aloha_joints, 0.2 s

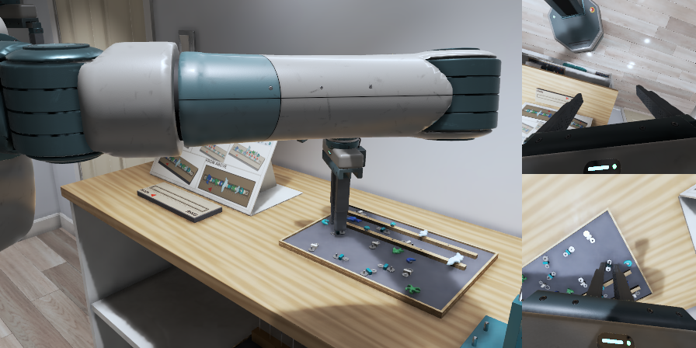R joints 90 67 -100 103 -93 80 -80, 559 -451 36, 0 0 -100, 90 44 0, 19. L joints 115 54 -90 115 -68 102 -117, 503 285 303, 0 0 -100, 0 100 0, 128. Torso joints 701. Base. Camera -302 -592 456, 88 32 -34, 34 -94 -1
[2.002, 0.935, -1.572, 2.005, -1.190, 1.772, -2.034, 1.00, 1.565, 1.162, -1.753, 1.794, -1.620, 1.388, -1.388, 0.15, 0.701, 0.000, 0.000, 0.000]

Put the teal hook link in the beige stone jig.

[2.002, 0.935, -1.572, 2.005, -1.189, 1.772, -2.034, 1.00, 1.554, 1.161, -1.756, 1.793, -1.627, 1.376, -1.387, 0.15, 0.701, 0.000, 0.000, 0.000]
